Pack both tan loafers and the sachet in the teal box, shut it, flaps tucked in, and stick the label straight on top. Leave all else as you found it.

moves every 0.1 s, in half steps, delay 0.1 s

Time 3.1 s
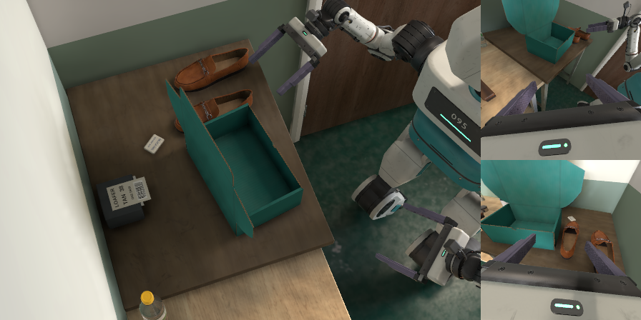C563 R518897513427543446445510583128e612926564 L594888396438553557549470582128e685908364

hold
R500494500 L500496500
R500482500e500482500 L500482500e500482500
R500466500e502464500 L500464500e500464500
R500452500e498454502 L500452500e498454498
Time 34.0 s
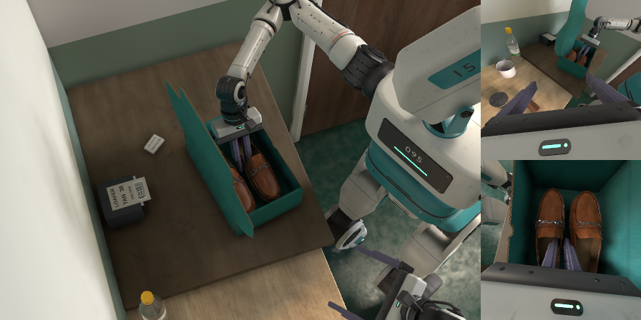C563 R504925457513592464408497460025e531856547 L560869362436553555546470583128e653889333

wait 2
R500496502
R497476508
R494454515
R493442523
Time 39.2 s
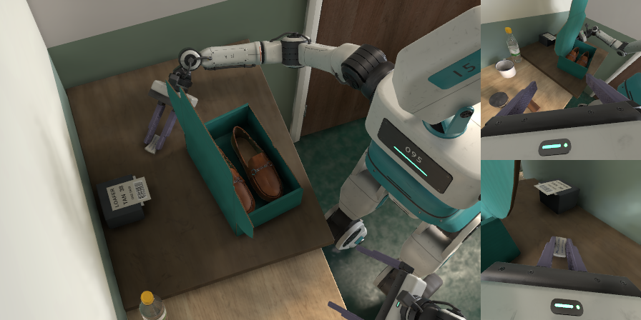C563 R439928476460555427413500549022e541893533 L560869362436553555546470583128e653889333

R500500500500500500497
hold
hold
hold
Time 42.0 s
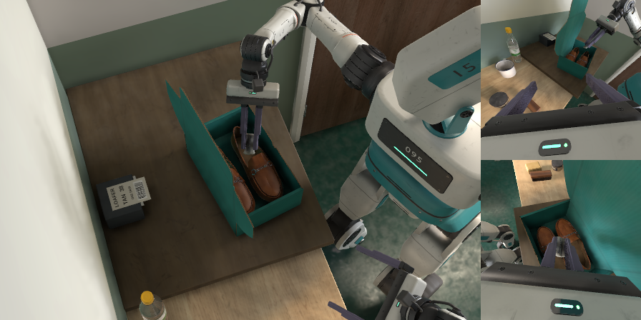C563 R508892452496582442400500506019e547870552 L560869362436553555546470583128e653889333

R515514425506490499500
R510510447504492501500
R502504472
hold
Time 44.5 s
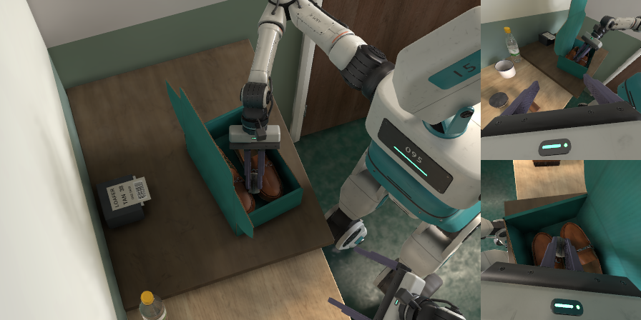C563 R511916438500584446400500499019e531855547 L560868363437555555547471583105e652889333

R500496500 L481486520487510494500
R502472500 L479484521487510494500
R502446502 L476482525485510494500
R501426506 L474482525483512493500
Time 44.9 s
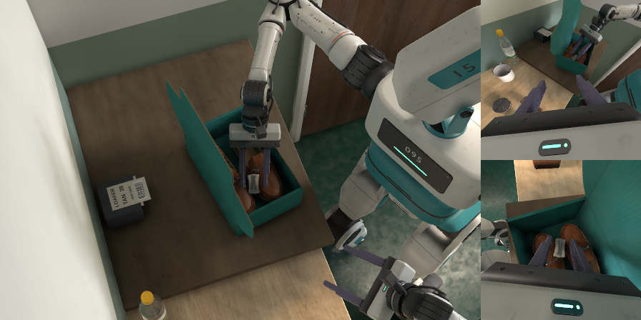C563 R511912438500584446400500499046e531855547 L555865367443563553552477582080e642882330

R498414512498502500500 L472482526483512493500e447448492
R488414529493504503500 L472484526483512493500e455442492
R475418547489504507500 L472484526483512493500e456444496
R465422560485506508500 L468486528485512494500e456444500
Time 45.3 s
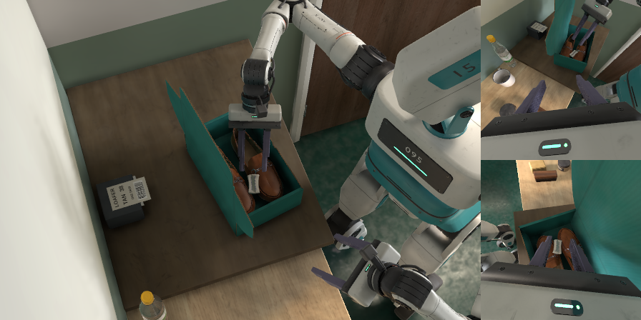C563 R509893443497582443400497501046e534860548 L549862373452573549559485580080e631871328

R458428567482508510500 L464490527485512494500e455442504
R453430572480508511500 L462494527482512495500e452446511
R451430572480508509500 L460494527482512495500e449452519
R447434571482508510500 L458496528482512495500e452450522
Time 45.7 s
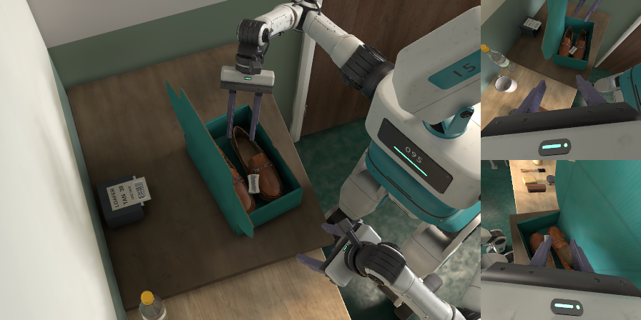C563 R500877458488573433401491508046e544873550 L541860379460581544565492575080e620858329

R442436568485508508500 L456498528482512495500e454442524
R432440565485508506500 L454500528482512495500
R423448560485508504500 L452502527482510495500
R414456552488508500500 L450504527482510495500
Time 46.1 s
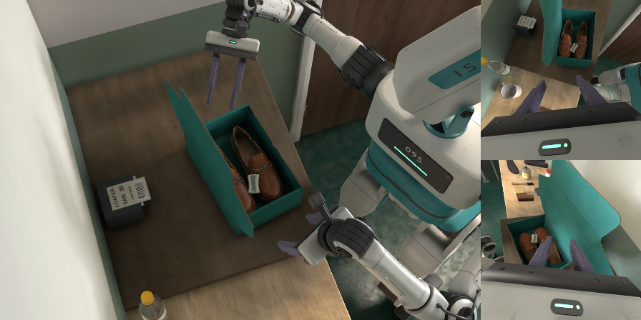C563 R487863472480563425402487515046e545876549 L531859385468588536572498569080e609847335

R407464545492508499500 L450506527482512495500
R400476534494506497500 L450506527484512496500
R395486527495506495500 L452504525484510496500
R396490524497506493500 L458504522486508496500
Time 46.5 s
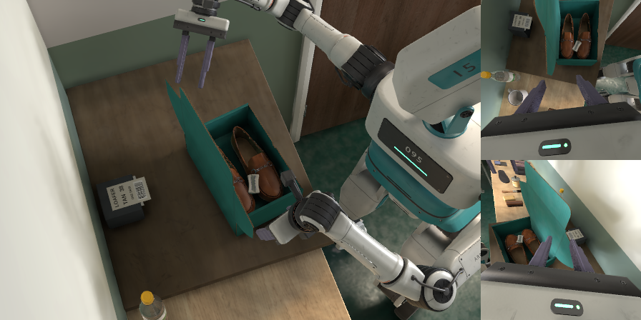C563 R467856481479559422402490519046e537868548 L520861391474593527578503563080e598838347

R400492520497506493500 L465504519488508498500
R419494515499504496500 L470502514490506499500
R442498512500504498500 L476502513492504499500
R469500506500504498500 L487500508
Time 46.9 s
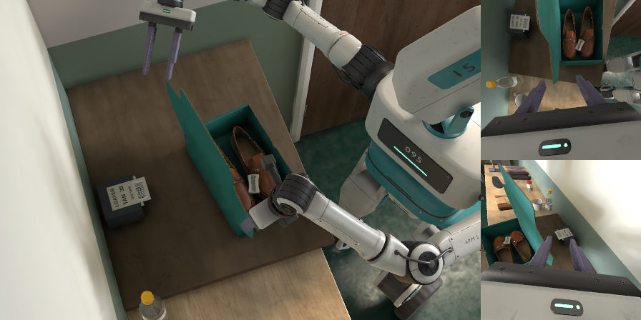C563 R448854485480558421402496522046e528853544 L513861395479596520581506558080e591832358

L496500501
R498500500
hold
R498504500500500500460 L500504502
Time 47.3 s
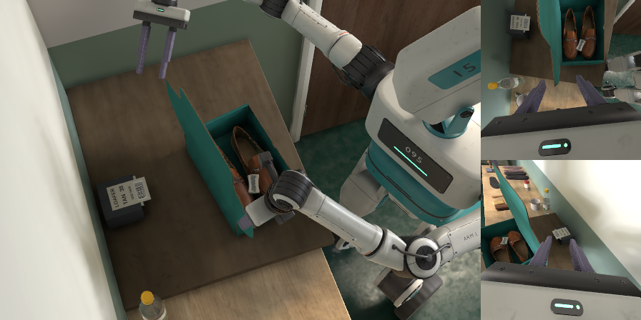C563 R445854486479558421403496523046e526850543 L512861396478596519582507557080e590831361

R493522493500500500460 L495520505500502500500
R488542488500500500460 L491540507
R486556488 L486556510
R488558488500500500460 L486558512
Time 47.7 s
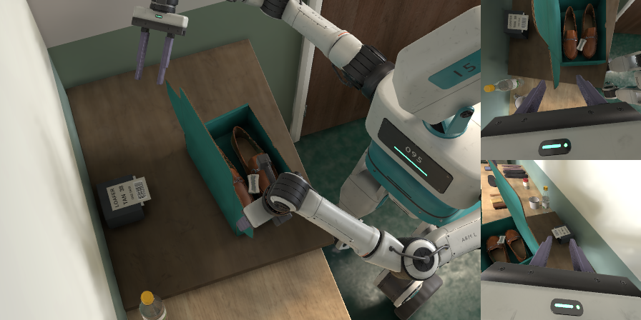C563 R443861484479558421403496523034e526851544 L511867397478596519582507557080e590833361

R498556488500500500477 L488552510
R508552489 L491540507
R513548494e517524510 L495522505
R513540496e519518511
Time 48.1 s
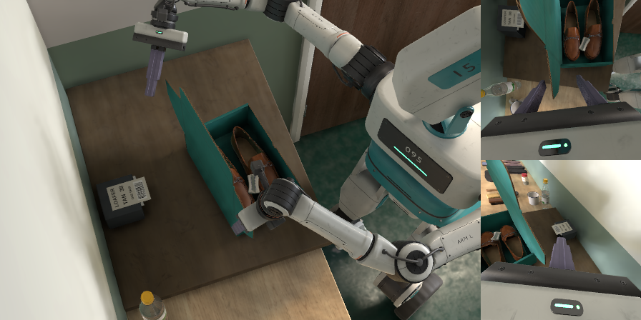C563 R443873482479558421403496523000e528855545 L508878399479596519582507557080e589839361

R508522497
hold
hold
R500500500
L500500500500500500460
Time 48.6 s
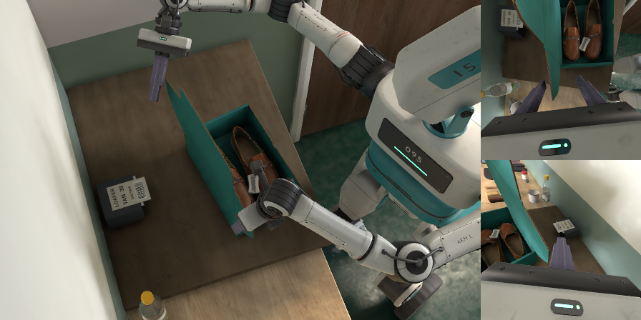C563 R445877481479558421403496523000e530857546 L508878399478596519582507557080e589839361

L500500500500500500460
L500500500500500500460
L500500500500500500460
L500500500500500500460
L500500500500500500460
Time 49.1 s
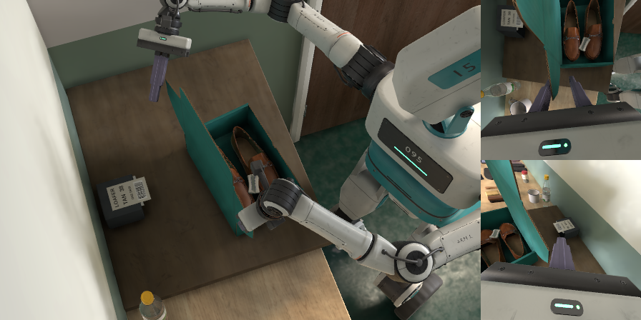C563 R445877481479558421403496523000e530857546 L508878399478596519582507557040e589839361

hold
hold
hold
hold
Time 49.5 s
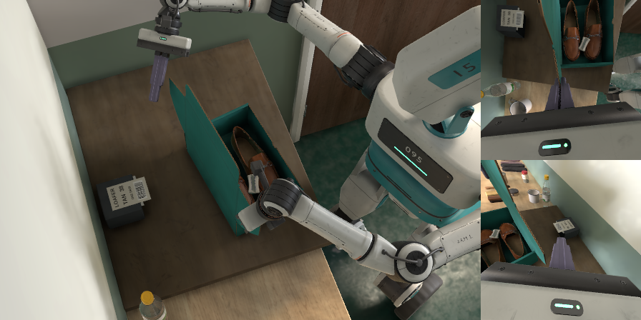C563 R445877481479558421403496523000e530857546 L508878399479596520582507557002e589839361

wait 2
R511500508498502502500 L504500503500490502500
R522500515495502503500 L509500507499480504500
R531500523495504503500 L511502510499476506500
R533498523495504503500 L513502510499474504500
